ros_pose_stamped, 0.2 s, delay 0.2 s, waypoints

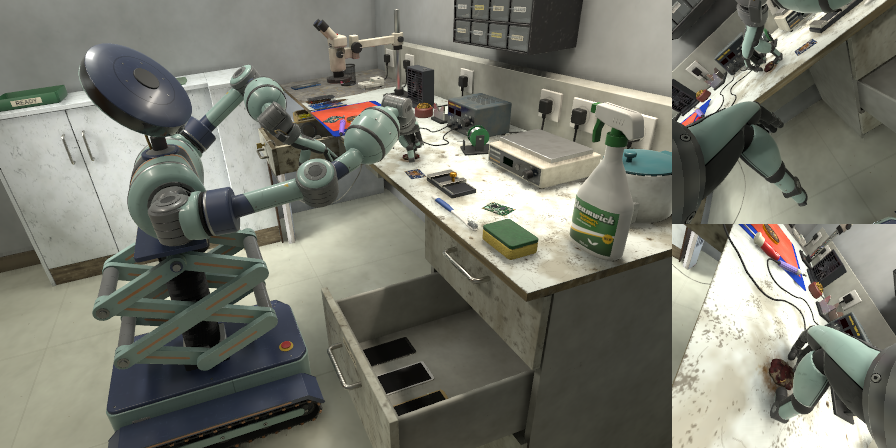R 742 -76 402, 23 -12 -96, 49 87 1, 30, tips 15 16 107, 16 79 107, 6 43 75, -10 40 66. L 451 -29 392, 0 0 -100, -100 0 0, 96, tips 15 12 123, 21 -106 124, 4 -106 125, -13 -107 122. Camera 160 -1258 910, 23 85 -48, 95 -31 -9
right_pose: {position: {x: 0.7423, y: -0.0756, z: 0.4023}, orientation: {x: 0.253, y: 0.958, z: -0.027, w: 0.130}}
right_gripper: {position: 0.0301}
right_thumb: {thumb_x: 0.0149, thumb_y: 0.0162, thumb_z: 0.1069}
right_index: {index_x: 0.0157, index_y: 0.0792, index_z: 0.1075}
right_middle: {middle_x: 0.0061, middle_y: 0.0435, middle_z: 0.0745}
right_ring: {ring_x: -0.0100, ring_y: 0.0403, ring_z: 0.0659}
left_pose: {position: {x: 0.4511, y: -0.0286, z: 0.3919}, orientation: {x: -0.707, y: 0.707, z: 0.000, w: 0.000}}
left_gripper: {position: 0.0960}
left_thumb: {thumb_x: 0.0150, thumb_y: 0.0119, thumb_z: 0.1231}
left_index: {index_x: 0.0211, index_y: -0.1056, index_z: 0.1242}
left_middle: {middle_x: 0.0040, middle_y: -0.1062, middle_z: 0.1253}
left_ring: {ring_x: -0.0126, ring_y: -0.1069, ring_z: 0.1215}

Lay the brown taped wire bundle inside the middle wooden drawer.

right_pose: {position: {x: 0.7432, y: -0.0764, z: 0.3995}, orientation: {x: 0.254, y: 0.958, z: -0.030, w: 0.128}}
right_gripper: {position: 0.0228}
right_thumb: {thumb_x: 0.0170, thumb_y: 0.0211, thumb_z: 0.1063}
right_index: {index_x: 0.0167, index_y: 0.0732, index_z: 0.1075}
right_middle: {middle_x: 0.0061, middle_y: 0.0435, middle_z: 0.0746}
right_ring: {ring_x: -0.0100, ring_y: 0.0403, ring_z: 0.0657}
left_pose: {position: {x: 0.4524, y: -0.0293, z: 0.3913}, orientation: {x: -0.707, y: 0.707, z: 0.000, w: 0.001}}
